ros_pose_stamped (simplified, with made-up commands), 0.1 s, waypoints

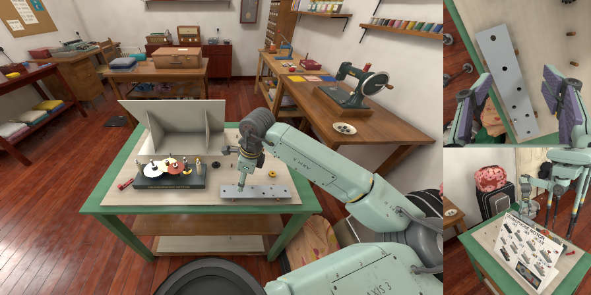R 575 -146 850, 10 3 -99, 89 -45 8, 74. Camera 239 -14 1315, 73 -12 -67, -16 -99 0
pose: {position: {x: 0.5745, y: -0.1465, z: 0.8496}, orientation: {x: 0.849, y: 0.526, z: 0.051, w: 0.016}}
gripper: {position: 0.0738}

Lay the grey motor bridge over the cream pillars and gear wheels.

pose: {position: {x: 0.5658, y: -0.1636, z: 0.8379}, orientation: {x: 0.823, y: 0.566, z: 0.035, w: 0.014}}
